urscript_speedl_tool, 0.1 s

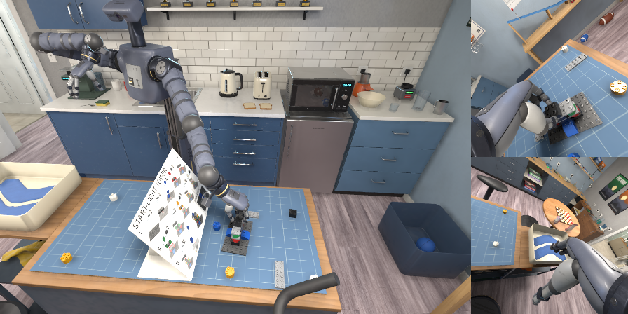R -676 372 1052, 0 100 0, -58 0 -82, 96, tips 15 -12 123, 21 106 124, 4 106 125, -13 107 122, -28 104 102. L 4 711 595, 1 100 -1, -99 1 16, 14, tips 13 -27 124, 15 -66 125, 7 -45 63, -10 -43 56, -22 -42 50. Base. Camera 819, 0 57 82, 100 1 0

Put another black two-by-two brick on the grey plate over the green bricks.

speedl(in_tool([0.000, 0.000, 0.000, 0.00, 0.00, 0.00]), a=5) # right
rq_move(0) # right
set_thumb([0.000, 0.000, 0.000]) # right
set_index([0.000, 0.000, 0.000]) # right
set_middle([0.000, 0.000, 0.000]) # right
set_ring([0.000, 0.000, 0.000]) # right
set_little([0.000, 0.000, 0.000]) # right
speedl(in_tool([-0.005, 0.001, -0.031, 0.00, 0.00, 0.00]), a=5) # left
rq_move(255) # left
set_thumb([-0.018, 0.140, 0.070]) # left
set_index([-0.024, -0.130, 0.074]) # left
set_middle([0.000, 0.000, 0.000]) # left
set_ring([0.000, 0.000, 0.000]) # left
set_little([0.000, 0.000, 0.000]) # left
set_base([0.000, 0.000, 0.00])
